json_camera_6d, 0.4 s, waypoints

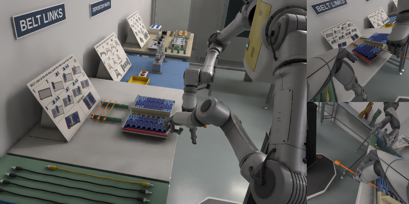R 177 104 1254, -4 88 48, -19 46 -86, 0, tips 17 43 135, 17 59 136, 7 47 71, -11 46 64. L 113 128 1032, -2 72 69, 84 38 -38, 104, tips 9 10 133, 26 -110 135, 7 -113 135, -11 -44 71. Base. Camera 729, 6 -87 -48
{"right": {"position": [0.177, 0.104, 1.254], "rotation": [0.980, 0.126, -0.151, -0.193, 0.463, -0.865], "gripper": 0.000, "thumb": [0.017, 0.043, 0.135], "index": [0.017, 0.059, 0.136], "middle": [0.007, 0.047, 0.071], "ring": [-0.011, 0.046, 0.064]}, "left": {"position": [0.113, 0.128, 1.032], "rotation": [0.538, -0.576, 0.615, 0.843, 0.381, -0.380], "gripper": 0.104, "thumb": [0.009, 0.010, 0.133], "index": [0.026, -0.110, 0.135], "middle": [0.007, -0.113, 0.135], "ring": [-0.011, -0.044, 0.071]}, "base": [0.000, 0.000, 0.000]}

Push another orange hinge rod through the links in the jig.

{"right": {"position": [0.131, 0.098, 1.259], "rotation": [0.980, 0.126, -0.152, -0.193, 0.463, -0.865], "gripper": 0.000, "thumb": [0.016, 0.050, 0.133], "index": [0.018, 0.052, 0.134], "middle": [0.007, 0.047, 0.071], "ring": [-0.011, 0.046, 0.064]}, "left": {"position": [0.113, 0.128, 1.032], "rotation": [0.538, -0.576, 0.615, 0.843, 0.382, -0.380], "gripper": 0.104, "thumb": [0.009, 0.011, 0.133], "index": [0.026, -0.113, 0.135], "middle": [0.007, -0.113, 0.135], "ring": [-0.011, -0.043, 0.071]}, "base": [0.000, 0.000, 0.000]}
